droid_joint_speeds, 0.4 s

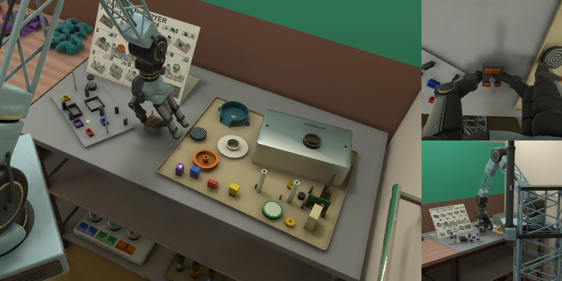R joints -43 37 -6 115 4 28 82, 531 352 901, 2 -3 -100, 68 -74 3, 36, tips 0 -30 176, 30 103 173, 0 29 178, -30 99 175. Torso joints 551. Base. Camera 196 -561 1823, 37 59 -72, 89 -44 9

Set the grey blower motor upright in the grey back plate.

[-0.09, -0.22, 0.04, -0.01, -0.10, 0.21, -0.12, 0.86, 0.000, 0.000, 0.000, 0.000, 0.000, 0.000, 0.000, 0.000, 0.000, 0.000, 0.000, 0.000, 0.000, 0.000, 0.000, 0.000]
